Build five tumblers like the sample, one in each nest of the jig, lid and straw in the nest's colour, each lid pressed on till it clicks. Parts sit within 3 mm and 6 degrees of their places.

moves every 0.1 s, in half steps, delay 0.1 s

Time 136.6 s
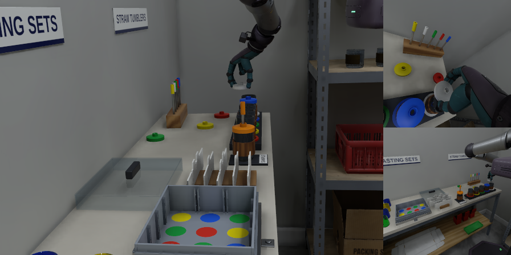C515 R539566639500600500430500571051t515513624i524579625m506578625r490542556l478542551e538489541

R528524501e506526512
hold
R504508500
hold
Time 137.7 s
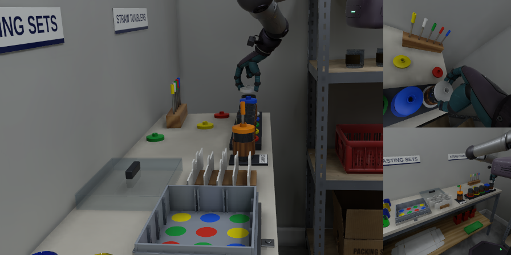C515 R544570639502600501430500571051t515513624i524579625m506578625r490542556l478542551e539493542

R495516491518500482500
R497514495
R501512497508500494500
R504508503
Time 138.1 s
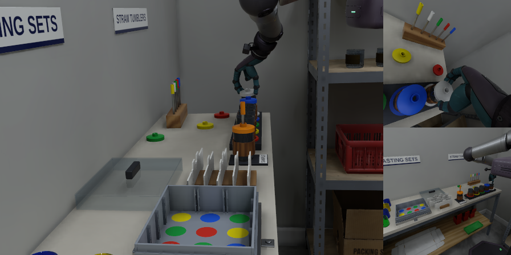C515 R544573638511599509430501571051t515513624i524579625m506578625r490542556l478542551e540495535

R507506505500500500500
R508504507494500505500
R508506507489500513500
R508506507484500517500
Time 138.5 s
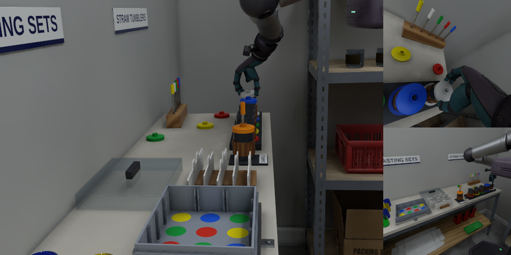C515 R544574638510599508430501571051t515513624i524579625m506578625r490542556l478542551e540496535

R507508505482500518500
R505504504485500515500
R503502501
hold
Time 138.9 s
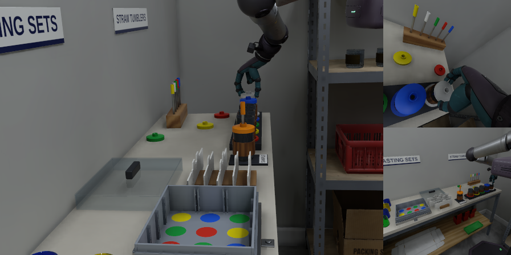C515 R545575639501600500430501571051t515513624i524579625m506578625r490542556l478542551e539496543

R502500499
hold
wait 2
R502504499t502520497i499490499m499491499r500501500
R502508499t503533493i499483498m499485497r500501501l500499501
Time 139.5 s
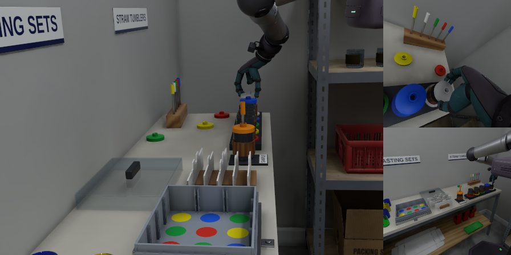C515 R545575639500600499430501571051t515513624i524579625m506578625r490542556l478542551e539495544

R502512499t504542488i498479496m499480495l500500501
R502514499i498478495m500480494r499500500
R502518499t504543487i498478495m500480494
R502520499r500500499l500500499
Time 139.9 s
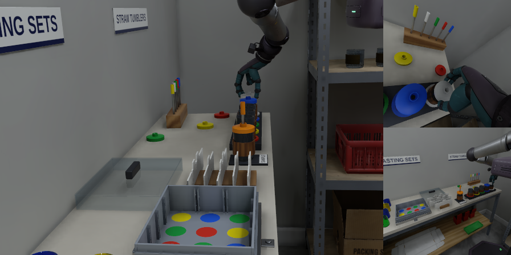C515 R544576639500600499430501571049t515513624i524578625m506577625r490543557l478542552e540496544

R502520499
R502520499m500479493
R502520499
hold
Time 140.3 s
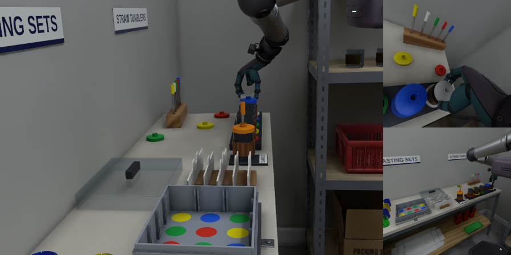C515 R544577639500600499430501571049t515513624i524577625m506577625r490543556l478542551e540496544

R503514496
R503506496
R503502496
R502500499
hold
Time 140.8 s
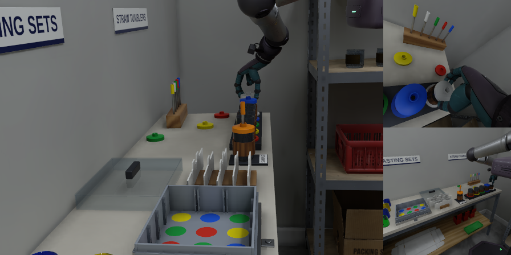C515 R544576639500600499430501571049t515513624i524577625m506576625r490543556l478542551e540496544

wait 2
Rt506553479i497473493m499475491
Rt506556477i497472492m499474490
R504508498t506556476
R504516498m499473490e505516497
R502522499
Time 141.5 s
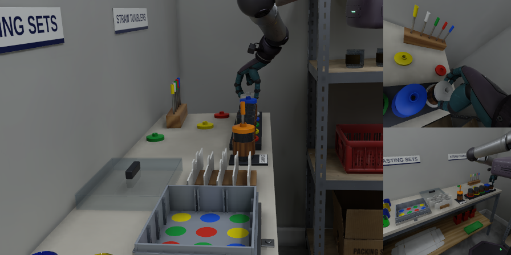C515 R544576639500600499430501571049t514513624i524577625m506576625r490543556l478542551e539496544

R502526499
R502528499
hold
R504526498
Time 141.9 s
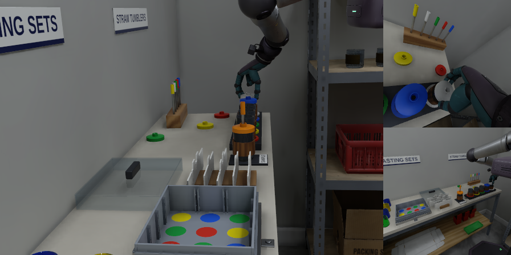C515 R544577639500600499430500571048t514513624i524577625m506576624r490543556l478542551e540497544

R504524498
R504516498
R502508499
R502502499
R502498499
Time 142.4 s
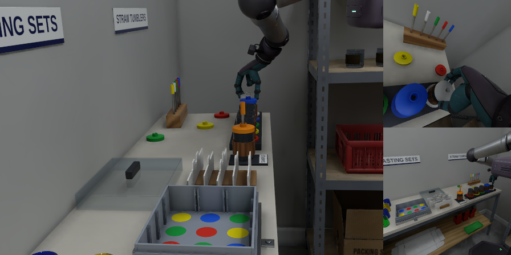C515 R544577639500600499430501571048t514513624i524577625m506576624r490543556l478542551e540497544

hold
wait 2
R504498498t505544486i498478495m500479493
Rt501516498i499493499m500493498
R502496499t500499500i500501500m500501500
